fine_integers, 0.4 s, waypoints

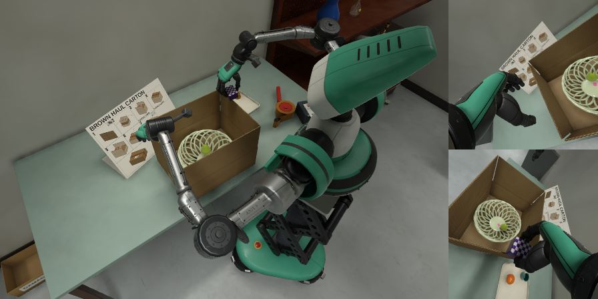R 465 -37 341, -7 -14 -99, 43 89 -16, 37, tips 15 20 124, 23 72 126, 6 72 125, -10 43 56, -22 42 51. L 471 365 360, 1 0 -100, -99 17 -1, 75, tips 15 -1 125, 21 -92 125, 4 -91 126, -13 -93 121, -27 -94 107. Base. Camera -81 662 1104, 38 -46 -80, -77 -64 1
46454,-3724,34127,-6979,-30194,2364,3698,1521,1967,12426,2321,7157,12553,636,7173,12528,-999,4260,5586,-2194,4162,5074,47117,36513,36008,-20165,23950,-76,7544,1499,-140,12453,2132,-9220,12513,405,-9149,12565,-1295,-9283,12127,-2712,-9356,10729,0,0,0

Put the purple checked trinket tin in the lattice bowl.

44368,10962,34171,-3004,-30765,2726,2200,1611,3617,12100,2249,6371,12409,557,6311,12309,-1046,4209,5645,-2127,4177,5142,47081,36532,35894,-20175,23959,-77,7549,1505,-149,12455,2131,-9237,12512,407,-9167,12566,-1293,-9300,12126,-2716,-9367,10725,11,-6,-1
